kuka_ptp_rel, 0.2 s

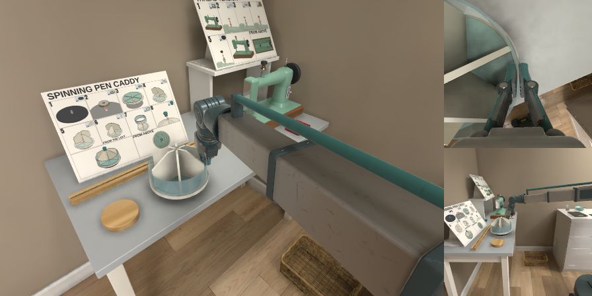R joints 16 83 165 165 -5 -63 8, 876 -257 76, 32 -17 -93, -40 -92 3, 2. Torso joints 649. Base. Camera 402 121 541, 60 -57 -56, -68 -73 2

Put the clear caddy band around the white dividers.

GRIP(17.5)
